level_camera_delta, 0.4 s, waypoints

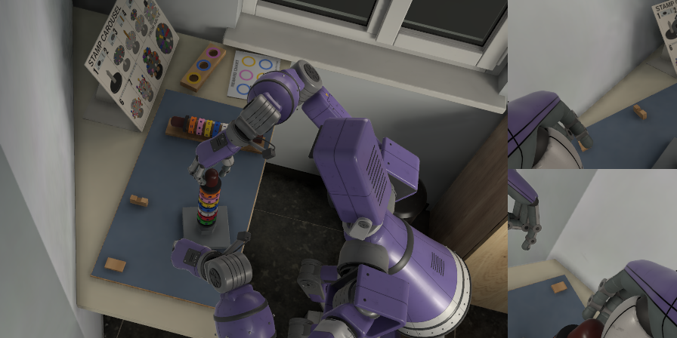R 43 1234 748, 0 100 1, -95 1 -31, 35, tips 14 22 124, 24 72 125, 6 72 125, -10 40 64. L 13 1291 564, 12 94 32, 94 0 -35, 38, tips 15 -11 124, 15 -83 125, 6 -44 74, -10 -40 66. Base. Camera 1539, 10 84 53, 99 -12 0

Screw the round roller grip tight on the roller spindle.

R499500500499410501488t501508500i499492500m500492500r500500502 L500500500500500500499t501499500i500500500m500500500r500500500 B500500500
